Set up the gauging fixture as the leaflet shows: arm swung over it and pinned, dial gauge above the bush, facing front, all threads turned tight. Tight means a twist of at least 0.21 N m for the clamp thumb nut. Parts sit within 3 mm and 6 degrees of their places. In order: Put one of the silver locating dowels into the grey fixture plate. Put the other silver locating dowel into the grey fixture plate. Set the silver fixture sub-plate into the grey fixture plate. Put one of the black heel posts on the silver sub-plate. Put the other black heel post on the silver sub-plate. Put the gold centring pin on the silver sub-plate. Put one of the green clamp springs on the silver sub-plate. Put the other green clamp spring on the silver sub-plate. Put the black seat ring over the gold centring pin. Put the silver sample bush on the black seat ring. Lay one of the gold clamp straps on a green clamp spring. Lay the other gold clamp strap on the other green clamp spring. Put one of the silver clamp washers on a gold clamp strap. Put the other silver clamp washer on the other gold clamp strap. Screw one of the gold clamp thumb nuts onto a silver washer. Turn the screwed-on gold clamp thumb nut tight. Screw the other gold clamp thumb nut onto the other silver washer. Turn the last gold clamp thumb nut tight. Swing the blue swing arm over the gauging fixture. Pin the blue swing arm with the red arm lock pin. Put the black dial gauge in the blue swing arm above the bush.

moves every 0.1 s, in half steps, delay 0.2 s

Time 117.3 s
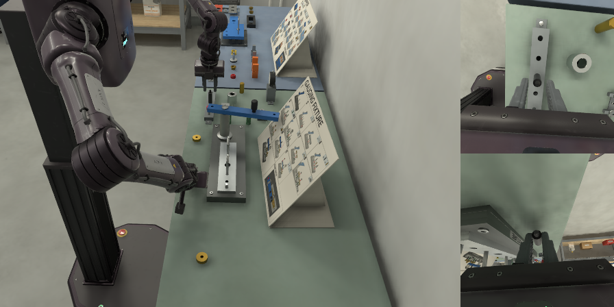C540 R480721476509572569400504509015e449618379 L489712592500598518600500497030e451598625

R510472497485470458500e501482494 L499514498
R515472496483466452500e503480495 L497506500
R520472493481464449500
R523472494478464448500
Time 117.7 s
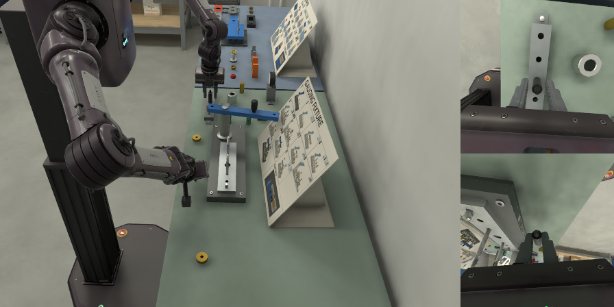C540 R482716475517574565406532488015e449614377 L489717592500598518600501497024e453600624

R526474494475464451500
R528476493473462452500
R530478493473462452500
R528482493472462453500
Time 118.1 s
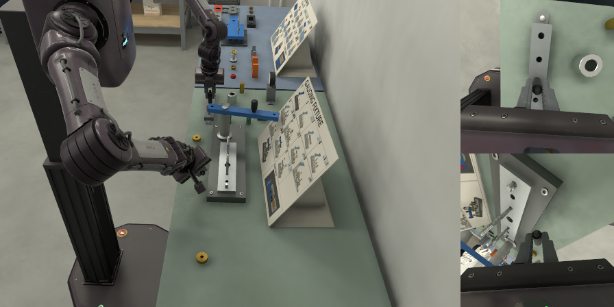C540 R488710474529577558432558456015e448611376 L489717592500598518600500497015e453600624

R528482493470462455500
R526484494468462456500e518494509
R526486494466462456500
R523488494464462457500
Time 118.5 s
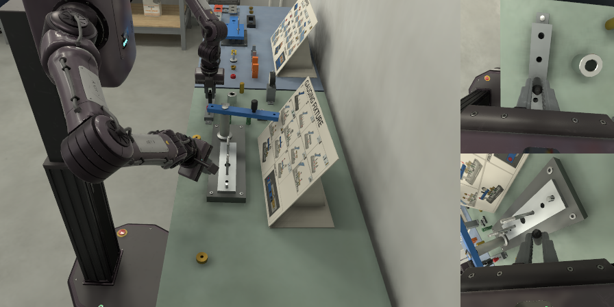C540 R495706472540577550471563428015e450610376 L489717592500598518600500497015e453600624

R520490493464462460500e507506505
R519492495461464460500e504514505
R516494494461464462500
R515496496462466464500
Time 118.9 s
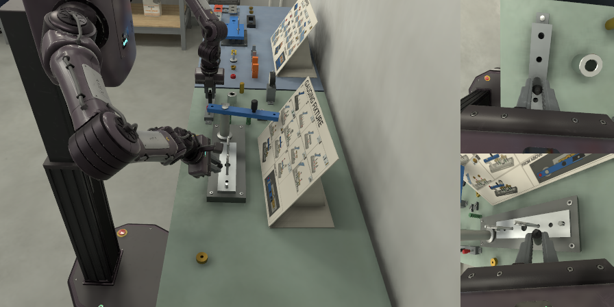C540 R500704471551575542513542410015e452611377 L489717592500598518600500497015e453600624

R512500495467470470500e506518510
R505504496472478476500e499520506
R502504496480484483500
R500504497487490490500
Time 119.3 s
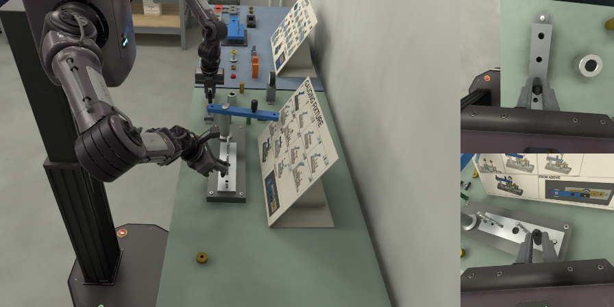C540 R504704470559572536541511410015e453614379 L489717592500598518600500497015e453600624

R499502498493496495500
hold
hold
hold
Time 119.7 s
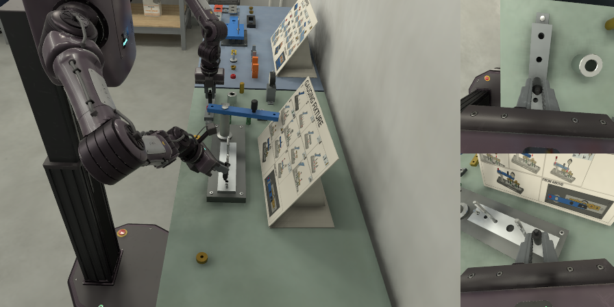C540 R504705470562571533547500412015e454615380 L489717592500598518600500497015e453600624

R500500500
R501504502500498497500
R503506503
R503508503500500497500
R503508503
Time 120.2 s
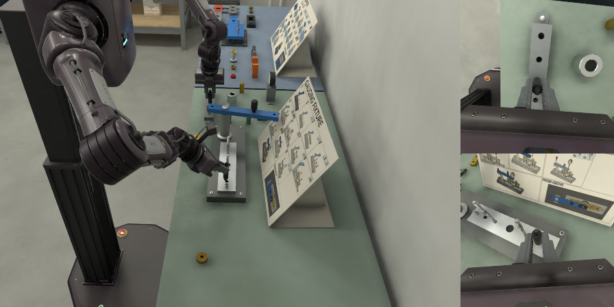C540 R504706471563570534548500412015e454616380 L489717592500598518600500497015e453600624

R498510501502500499500
R497510500
R497510497
R499508498
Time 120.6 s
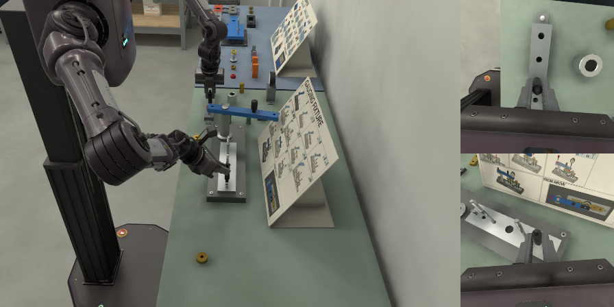C540 R505708471563569534548500412015e455618382 L489717592500598518600500497015e453600624

R497506500
R497504500500500500511
R497504500
hold
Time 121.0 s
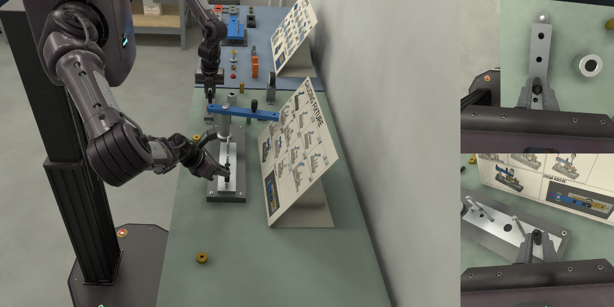C540 R505710471563569534548500412015e456618382 L489717592500598518600500497015e453600624

R496502498
hold
hold
hold
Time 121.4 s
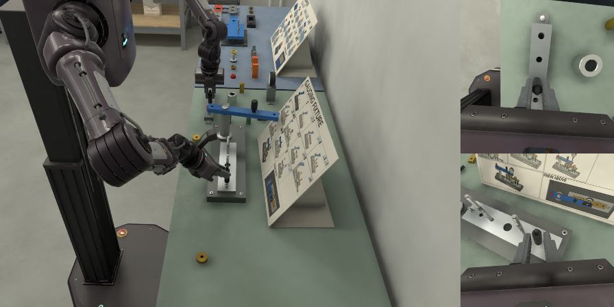C540 R505711471563569534548500412026e456619382 L489717592500598518600500497015e453600624

hold
R499480498 L499482498
R499458498500500500524 L499462498
R497446497 L497448497
R498442491503504503500 L496438493
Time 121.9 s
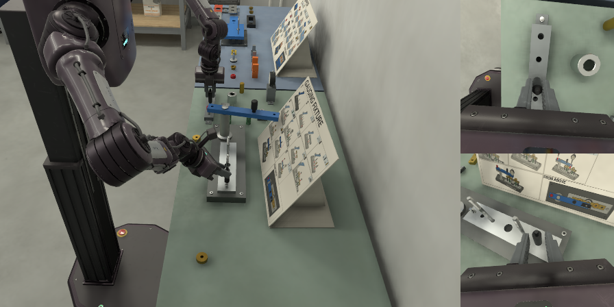C540 R505706471563569534548500412026e454617381 L489713592500598518600500497015e451599625

R498448478508510509500 L502420477
R499460464511518517500 L507408458
R499468449515528524500 L513412434
R498472439518536531500 L516424413
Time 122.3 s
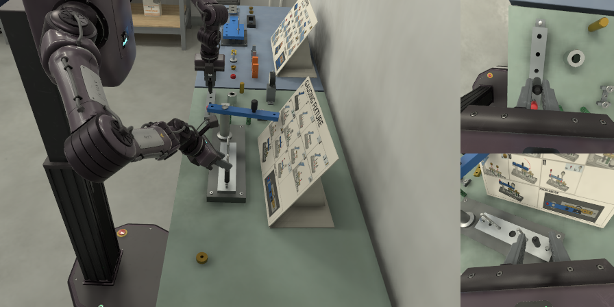C540 R505695467561572533541507409050e447609375 L490697587501599517600500497015e448595626

R499478433521542535500 L519438398
R498482432519546536500 L521450394e611418421
R496484433519548536500 L520460390e608404405
R496486430517550536500 L523464390e592424398
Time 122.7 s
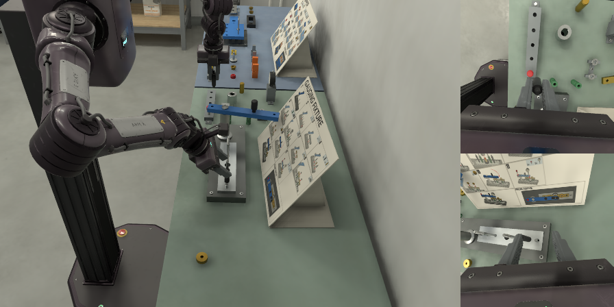C540 R505690453551582527507527404050e438601371 L494683566500598517600500497015e467587616

R495488431515552534500 L519472385e578444391
R496486433513554534500 L522476386e564454387
R496488433511554532500 L521486388e552462381
R496488433510554531500 L521500388e544484385
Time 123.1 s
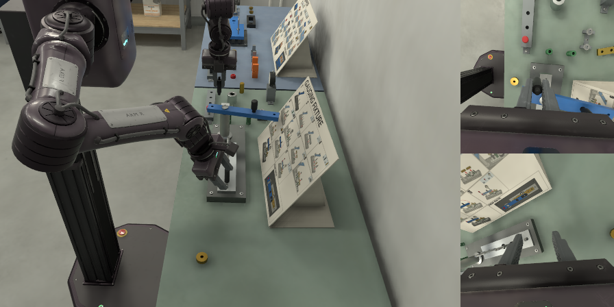C540 R505687438537591520462535414050e434598369 L500677541500598518600500498015e485573591

R496490433506556529500 L521524394e540516391
R497490434503556529500 L517550402e535542401
R498490439502556527500 L514576426e526556413
R497492443499558527500 L510592450e519570432
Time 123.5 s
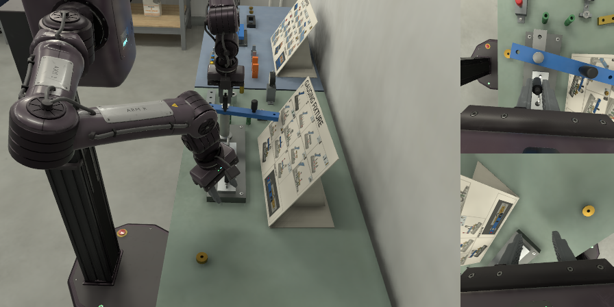C540 R505685422523596512424526441050e433596369 L505682518500598518600501498015e494575567

R496494449498558525500 L505590472e513572456
R495496457495556522500 L501580489
R495498465494548518500 L499560498
R495500473494538515500 L498538501
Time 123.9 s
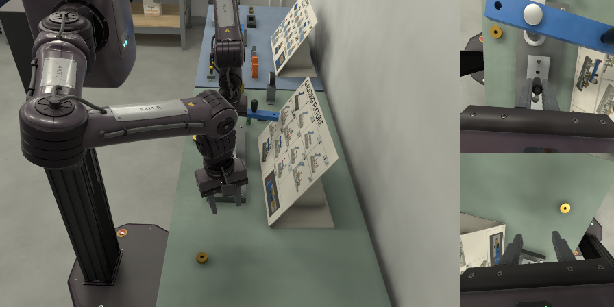C540 R504684410508600504403509480050e438595370 L507701509500598518600501498015e497589556

R496504480495528509500 L498516504
R497506490497516505500 L497504503
R497504497497508503500
R498500501498502501500
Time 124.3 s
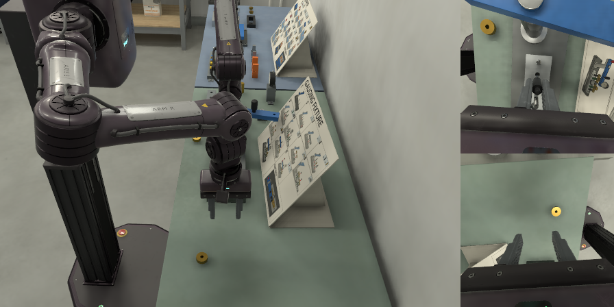C540 R504685405500600500400500502050e441596371 L507707509500598518600500497015e498593554

R497498503
hold
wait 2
L498498504
R498496504
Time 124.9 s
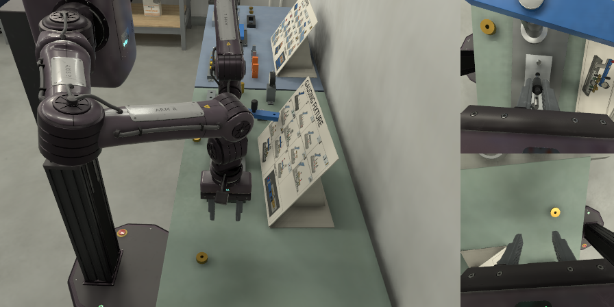C540 R504686405500600500400500502050e442596372 L507707509500598518600500497015e498593554

hold
hold
R497498503
L497498503
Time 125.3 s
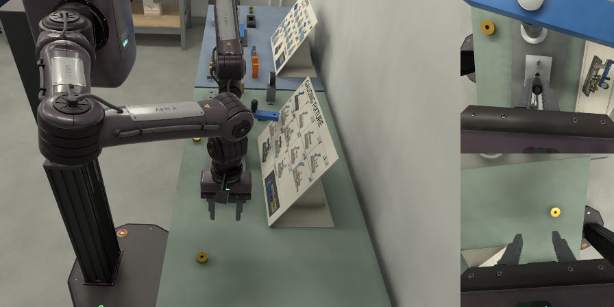C540 R504685405500600500400500502050e442596372 L507707510500598518600500497015e498593555

L498500504
L498504507
L499508508
L499508508
L499508508
L498508507
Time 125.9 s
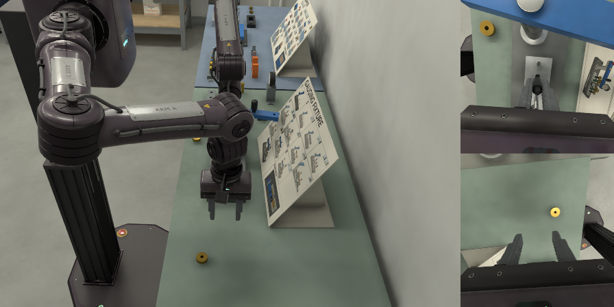C540 R504685405500600500400500502050e442596372 L507708510500598518600500497015e498594555

L498508504
L497510503499500498500
L496510501e500518500
L497508503e500518500
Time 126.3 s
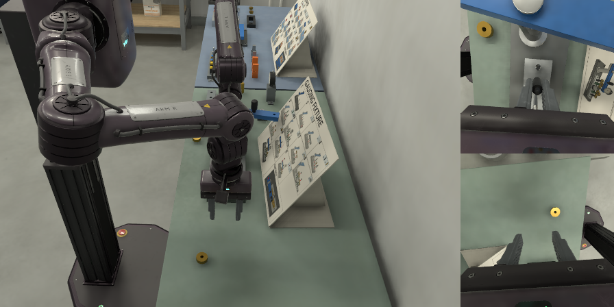C540 R504685405500600500400500502050e442596372 L507710511500598518600500497015e498595555

L498506501e498518504
L498504501500500500511e498516504
hold
L497502503
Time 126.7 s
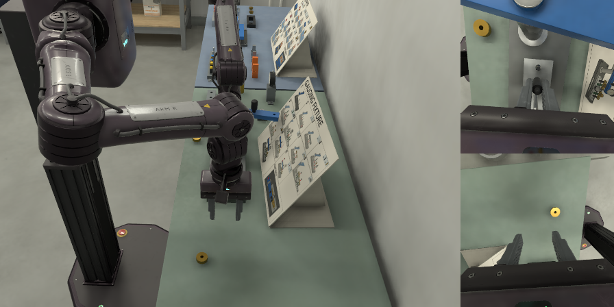C540 R504685405500600500400500502050e442595372 L507712511500598517600500497015e497599557

hold
hold
hold
hold
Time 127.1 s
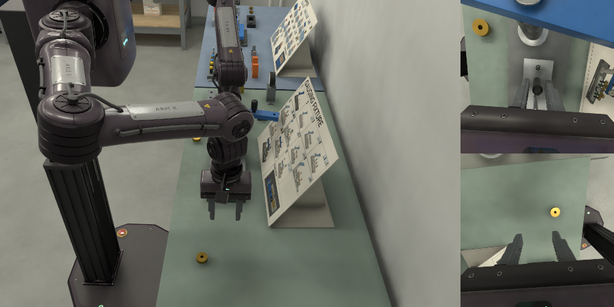C540 R504685405500600500400500502050e442595372 L507713511501598518600500497026e497599557

hold
L498478501
L498456501500500500510
L499430506
L499412514
R497498503 L503408541498500501500e493436550
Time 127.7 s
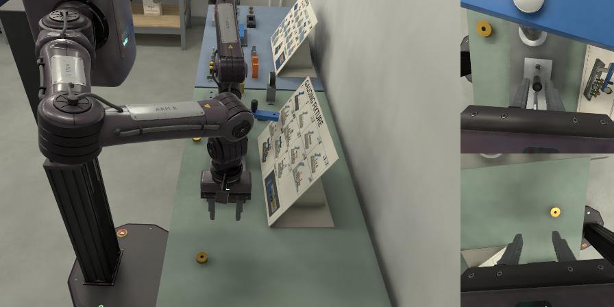C540 R504685405500600500400500502050e442596372 L507707511501598517600500497026e497594559

Re506498501 L508420572497500500500
L512446599496500501500
L515472615496500501500
L516496622496500501500
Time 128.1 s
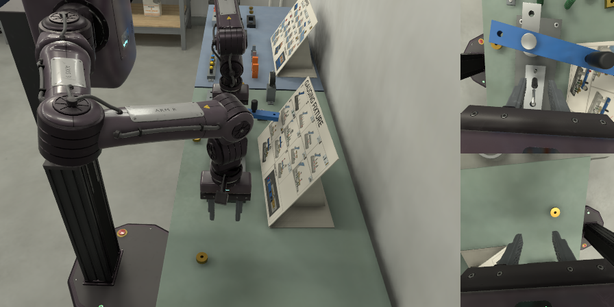C540 R504685405500600500400500502050e442595372 L508688522501599516600499497036e494581576

L516508619496500501500
L515516618496500501500
L515518618494500499500
L516520619494500499500e437530581
